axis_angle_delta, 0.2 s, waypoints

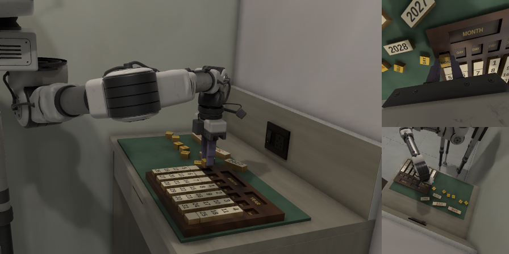R 661 -74 60, 0 0 -100, 1 -100 0, 24. Camera 240 -971 437, 36 89 -28, 93 -36 5

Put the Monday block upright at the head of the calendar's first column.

position: 0.0 0.0 -0.6; rotation: -0.60 -0.57 0.56 0.1; gripper: 1.5
